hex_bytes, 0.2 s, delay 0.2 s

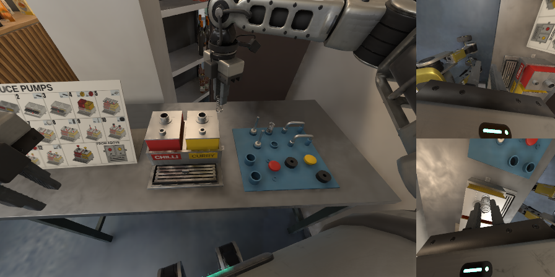R 37 267 398, 1 100 -1, 54 -1 -84, 21. L -261 237 93, 0 100 0, 10 0 100, 22. Base. Head -17 49. Camera 1268, 0 75 66, 100 0 0

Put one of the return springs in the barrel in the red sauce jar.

5C6695791800800800FEB800800800800800800CC8800800800800800
